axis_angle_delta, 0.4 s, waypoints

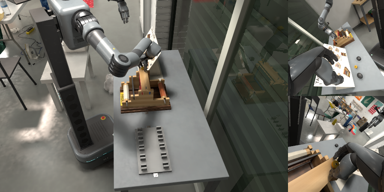R 390 -245 210, 1 -1 -100, -5 100 -1, 35, tips 17 21 123, 26 73 125, 6 72 124, -13 40 66. L 512 238 336, 7 -8 -99, 16 98 -7, 52, tips 17 -12 124, 27 -81 125, 6 -81 125, -13 -40 66. Base. Camera -241 -1259 1105, 38 60 -70, 85 -53 0

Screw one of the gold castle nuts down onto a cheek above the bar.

right position: 0.1 0.1 0.1; rotation: 0.00 0.01 1.00 51.3; gripper: 3.0; thumb: 0.0 0.4 0.0; index: 0.0 -0.5 0.0; middle: 0.0 -0.4 0.0; ring: 0.0 0.0 -0.1
left position: 0.0 0.0 0.0; rotation: -0.59 0.80 -0.14 0.1; gripper: 5.2; thumb: 0.0 0.0 0.0; index: 0.0 0.0 0.0; middle: 0.0 0.0 0.0; ring: 0.0 0.0 -0.1
base: 0.0 0.0 0.0
